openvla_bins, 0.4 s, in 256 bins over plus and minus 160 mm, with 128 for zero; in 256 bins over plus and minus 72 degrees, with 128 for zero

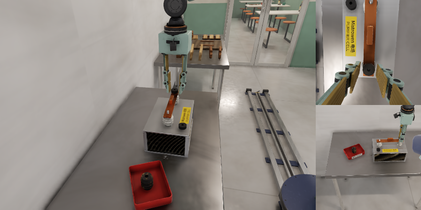R 76 -80 923, 3 86 51, -95 -13 29, 43. Camera 599, -3 -86 -51

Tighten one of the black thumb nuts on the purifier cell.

128 128 128 126 73 96 62
